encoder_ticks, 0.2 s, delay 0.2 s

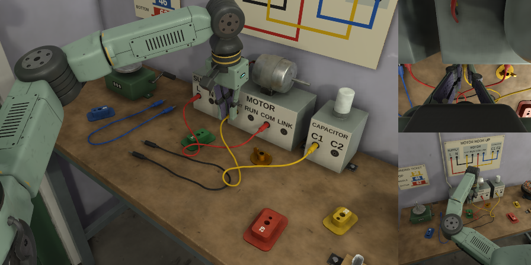R joints -64 100 80 85 84 96 142, 777 206 65, 10 3 -99, 28 -96 0, 11. Torso joints 545. Base. Camera 332 -355 549, 42 67 -61, 83 -55 -3
1321,3191,2956,3011,3009,3142,3660,11,545,0,0,2048

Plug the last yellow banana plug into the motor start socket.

1324,3192,2956,3006,3005,3147,3662,30,545,0,0,2048
